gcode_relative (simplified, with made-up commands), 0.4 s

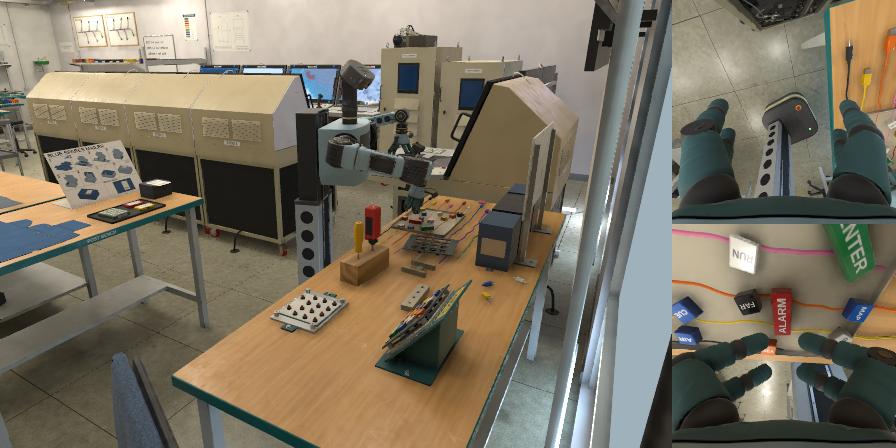R 306 81 49, -20 4 -98, -18 -98 0, 25, tips 19 -20 109, 19 20 109, -19 20 109, -19 -20 109. L 201 472 196, 0 0 -100, 86 -50 0, 112, tips 19 66 131, 19 -66 131, -19 -66 131, -19 66 131. Base. Camera 498 -1830 703, -25 90 -35, 96 26 -1

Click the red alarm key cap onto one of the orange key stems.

T1 G91 G1 X-0.4 Y0.5 Z-29.2 A-0.1 B0.0 C0.5 S24.2
T2 G91 G1 X0.3 Y-0.2 Z0.1
